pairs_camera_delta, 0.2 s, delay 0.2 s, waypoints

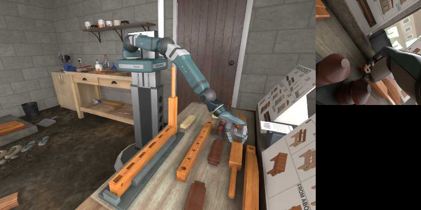R 347 160 670, 5 100 -2, 83 -5 -55, 11, tips 15 28 124, 15 64 125, 6 44 64. Base. Camera 1199, -2 -94 -34

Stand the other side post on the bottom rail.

position x=+30 y=-17 z=+42 rotation rx=+1.7 ry=-0.1 rz=-1.4 grip=-11 thumb thumb_x=+1 thumb_y=+14 thumb_z=-4 index index_x=+2 index_y=-13 index_z=-4 middle middle_x=+0 middle_y=+1 middle_z=-2 | base forward=+0 left=+0 turn_left=+0.0
